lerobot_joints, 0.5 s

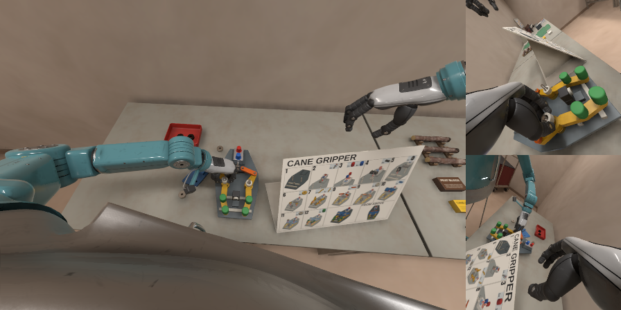R joints 86 57 -74 100 110 -70 -39, 464 -210 1112, 1 0 -100, 19 98 0, 44, tips 15 17 124, 24 76 125, 7 76 125. L joints 36 49 -69 118 42 -47 8, 350 118 859, 0 0 -100, -53 85 0, 16, tips 16 -30 124, 24 -60 125, 6 -62 125. Torso joints 383. Base. Head 16 57. Camera 111 19 1425, 52 15 -84, 27 -96 0
{"right_j1.pos": 85.6, "right_j2.pos": 56.7, "right_j3.pos": -73.8, "right_j4.pos": 99.6, "right_j5.pos": 109.5, "right_j6.pos": -69.9, "right_j7.pos": -39.5, "right_grip.pos": 46, "right_thumb_x.pos": 15.0, "right_thumb_y.pos": 17.4, "right_thumb_z.pos": 124.4, "right_index_x.pos": 23.7, "right_index_y.pos": 76.2, "right_index_z.pos": 125.2, "right_middle_x.pos": 6.8, "right_middle_y.pos": 75.9, "right_middle_z.pos": 125.2, "left_j1.pos": 36.1, "left_j2.pos": 49.5, "left_j3.pos": -69.0, "left_j4.pos": 118.1, "left_j5.pos": 42.2, "left_j6.pos": -47.3, "left_j7.pos": 7.6, "left_grip.pos": 17, "left_thumb_x.pos": 15.5, "left_thumb_y.pos": -30.4, "left_thumb_z.pos": 124.2, "left_index_x.pos": 24.3, "left_index_y.pos": -60.4, "left_index_z.pos": 125.3, "left_middle_x.pos": 6.3, "left_middle_y.pos": -62.4, "left_middle_z.pos": 125.1, "t1.pos": 382.5, "forward.pos": 0.0, "left.pos": 0.0, "turn_left.pos": 0.0, "pan.pos": 16.0, "tilt.pos": 57.3}

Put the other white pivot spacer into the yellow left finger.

{"right_j1.pos": 85.6, "right_j2.pos": 56.7, "right_j3.pos": -73.8, "right_j4.pos": 99.6, "right_j5.pos": 109.5, "right_j6.pos": -69.9, "right_j7.pos": -39.5, "right_grip.pos": 45, "right_thumb_x.pos": 15.3, "right_thumb_y.pos": 17.0, "right_thumb_z.pos": 124.3, "right_index_x.pos": 23.7, "right_index_y.pos": 76.0, "right_index_z.pos": 125.2, "right_middle_x.pos": 6.7, "right_middle_y.pos": 76.6, "right_middle_z.pos": 125.0, "left_j1.pos": 34.8, "left_j2.pos": 48.5, "left_j3.pos": -69.6, "left_j4.pos": 115.4, "left_j5.pos": 41.1, "left_j6.pos": -45.2, "left_j7.pos": 6.6, "left_grip.pos": 1, "left_thumb_x.pos": 16.6, "left_thumb_y.pos": -43.5, "left_thumb_z.pos": 120.8, "left_index_x.pos": 22.9, "left_index_y.pos": -53.5, "left_index_z.pos": 123.1, "left_middle_x.pos": 6.1, "left_middle_y.pos": -56.3, "left_middle_z.pos": 122.7, "t1.pos": 382.5, "forward.pos": 0.0, "left.pos": 0.0, "turn_left.pos": 0.0, "pan.pos": 15.9, "tilt.pos": 57.3}
